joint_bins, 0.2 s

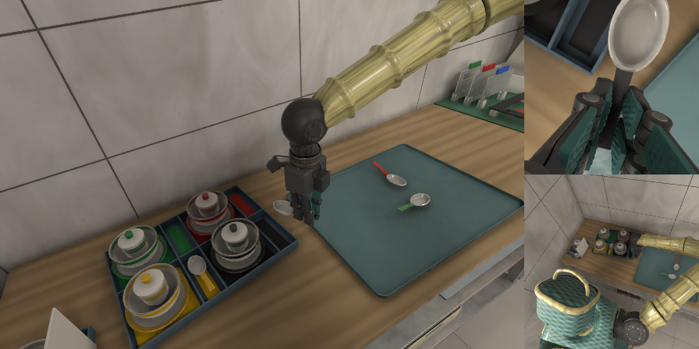R joints 115 43 54 120 98 66 57, 629 -155 99, 0 0 -100, 22 -98 0, 12. Torso joints 674. Base. Camera 299 162 559, 68 -43 -59, -60 -79 -11

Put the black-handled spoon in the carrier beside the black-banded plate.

122 112 129 114 131 124 157 0 128 128 128 128
